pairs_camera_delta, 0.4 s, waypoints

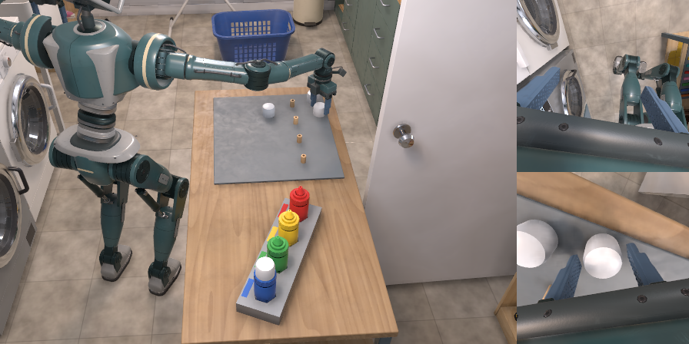R 236 -249 2004, 1 75 66, 62 51 -59, 62. L -803 -595 2031, 0 73 68, 95 21 -23, 110. Base. Camera 2017, 0 -73 -68

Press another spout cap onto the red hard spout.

R: position x=+1 y=+4 z=+3 rotation rx=+0.5 ry=+0.3 rz=-0.4 grip=-20 | L: position x=+0 y=+0 z=+0 | base forward=+0 left=+0 turn_left=+0.0
